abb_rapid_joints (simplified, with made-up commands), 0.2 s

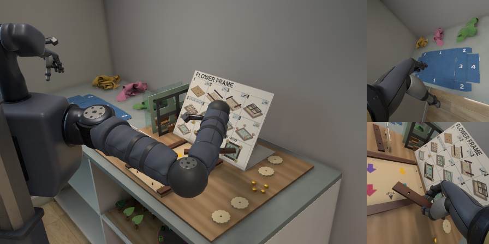R joints 102 124 -97 119 95 -60 -15, 314 -525 122, 0 0 -100, 99 15 0, 21, tips 15 29 124, 23 64 125, 6 64 125, -10 42 56, -22 42 51. L joints 90 43 -59 97 64 -97 45, 596 216 300, 0 0 -100, -100 0 0, 96, tips 15 12 123, 21 -106 124, 4 -106 125, -13 -107 122, -28 -104 102. Torso joints 623. Base. Camera -721 -634 748, 88 18 -44, 18 -98 -5
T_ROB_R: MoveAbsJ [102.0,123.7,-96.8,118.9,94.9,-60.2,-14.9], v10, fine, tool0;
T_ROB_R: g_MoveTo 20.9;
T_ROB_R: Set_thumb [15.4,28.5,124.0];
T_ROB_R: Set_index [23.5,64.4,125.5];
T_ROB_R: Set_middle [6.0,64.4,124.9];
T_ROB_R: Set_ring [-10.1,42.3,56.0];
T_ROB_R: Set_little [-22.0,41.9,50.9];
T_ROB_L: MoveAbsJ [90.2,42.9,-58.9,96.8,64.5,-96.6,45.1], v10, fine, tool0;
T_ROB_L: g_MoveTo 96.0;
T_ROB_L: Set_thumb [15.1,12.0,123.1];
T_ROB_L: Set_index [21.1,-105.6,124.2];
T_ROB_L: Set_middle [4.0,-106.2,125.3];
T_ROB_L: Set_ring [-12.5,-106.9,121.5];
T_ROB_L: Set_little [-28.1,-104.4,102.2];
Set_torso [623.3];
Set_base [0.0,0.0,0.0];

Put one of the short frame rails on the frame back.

T_ROB_R: MoveAbsJ [99.1,119.4,-96.3,123.8,83.0,-57.2,7.5], v200, fine, tool0;
T_ROB_R: g_MoveTo 5.9;
T_ROB_R: Set_thumb [16.8,44.6,119.4];
T_ROB_R: Set_index [22.3,55.4,122.7];
T_ROB_R: Set_middle [5.7,56.7,121.9];
T_ROB_R: Set_ring [-10.6,41.8,56.6];
T_ROB_R: Set_little [-21.6,41.9,50.8];
